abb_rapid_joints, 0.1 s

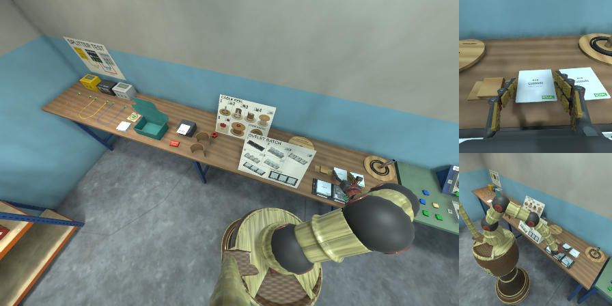R joints 67 38 72 45 -66 -43 -153, 466 -577 883, 79 -27 -55, -32 -95 0, 85. Torso joints 404. Base. Camera 42 185 1879, 50 2 -87, 3 -100 0
MoveAbsJ [66.9,38.0,71.9,45.5,-65.9,-43.3,-153.4], vmax, fine, tool0;
g_MoveTo 85.4;
Set_torso [403.8];
Set_base [0.0,0.0,0.0];

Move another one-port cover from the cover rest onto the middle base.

MoveAbsJ [66.8,37.9,72.2,45.3,-65.5,-43.3,-154.1], vmax, fine, tool0;
g_MoveTo 75.5;
Set_base [0.0,-0.1,0.0];
